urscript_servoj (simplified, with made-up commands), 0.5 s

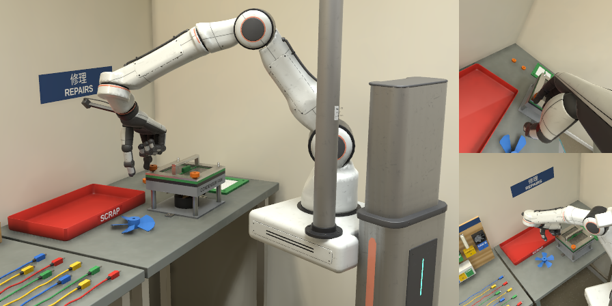R joints -42 28 89 -64 93 93, 572 279 156, 1 0 -100, 41 -91 1, 35, tips 21 26 176, 23 104 178, 8 61 105, -14 57 94, -31 56 85. Torso joints 539. Base. Camera -953 1188 605, 75 -62 -23, -64 -77 0
servoj([-0.7330, 0.4948, 1.5574, -1.1189, 1.6270, 1.6259])
rq_move(189)
set_thumb([0.021, 0.026, 0.176])
set_index([0.023, 0.104, 0.178])
set_middle([0.008, 0.061, 0.105])
set_ring([-0.014, 0.057, 0.094])
set_little([-0.031, 0.056, 0.085])
set_torso([0.539])
set_base([0.000, 0.000, 0.0000])

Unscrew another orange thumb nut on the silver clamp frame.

servoj([-0.6900, 0.4272, 1.6594, -1.1053, 1.5647, 1.6427])
rq_move(186)
set_index([0.021, 0.108, 0.179])
set_little([-0.030, 0.056, 0.085])
set_base([0.000, 0.000, -0.0004])
